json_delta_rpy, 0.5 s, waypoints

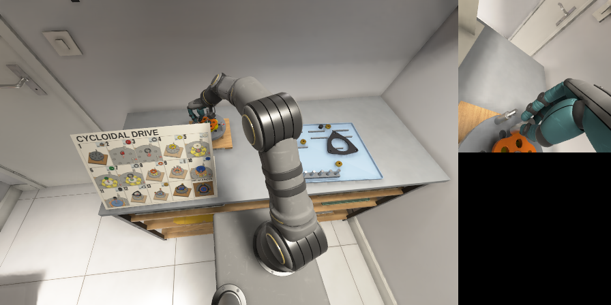R 547 227 144, 4 3 -100, 45 89 5, 3, tips 13 31 104, 20 45 105, 5 48 105. Base. Head -6 57. Camera 10 152 691, 55 -6 -83, -10 -99 0

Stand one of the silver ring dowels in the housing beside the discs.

{"arm": {"position": {"x": -1.1, "y": 1.0, "z": -13.1}, "rotation": {"roll": 0.5, "pitch": 0.4, "yaw": 0.0}, "grip": 0.00, "thumb": {"thumb_x": 0.6, "thumb_y": 9.0, "thumb_z": -3.0}, "index": {"index_x": -1.5, "index_y": -4.6, "index_z": -1.6}, "middle": {"middle_x": -0.1, "middle_y": -5.9, "middle_z": -2.9}}, "base": {"forward": 0.1, "left": 0.2, "turn_left": 0.0}}
